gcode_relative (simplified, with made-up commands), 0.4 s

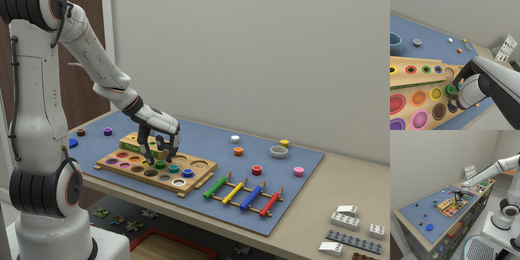R 524 -3 60, -1 0 -100, 69 -73 -1, 19, tips 21 39 177, 22 95 178, 9 63 97, -14 57 88, -31 57 80. Base. Camera -509 -580 677, 84 37 -41, 41 -91 1

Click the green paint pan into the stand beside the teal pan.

G91 G1 X4.2 Y-2.6 Z10.6 A3.3 B2.8 C0.1 S11.9
M100 (thumb) 0.9 5.6 0.0
M100 (index) 0.1 -5.1 0.1
M100 (middle) 0.4 -1.5 8.4
M100 (ring) -0.2 -0.1 4.8
M100 (little) 0.8 -1.5 4.8
